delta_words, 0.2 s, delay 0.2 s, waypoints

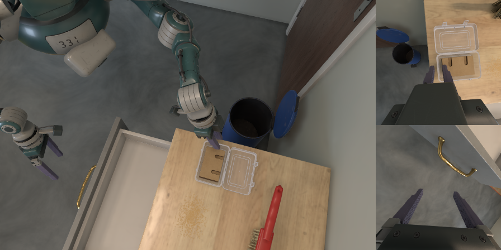R -437 837 172, 11 94 -32, 15 -34 -93, 80. L 87 727 220, 34 93 -16, -27 -7 -96, 20. Camera 1643, 0 94 35, 100 0 0

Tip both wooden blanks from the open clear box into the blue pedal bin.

R right 0 tipaway 0 L left 4 down 6 near 1 tipaway 0
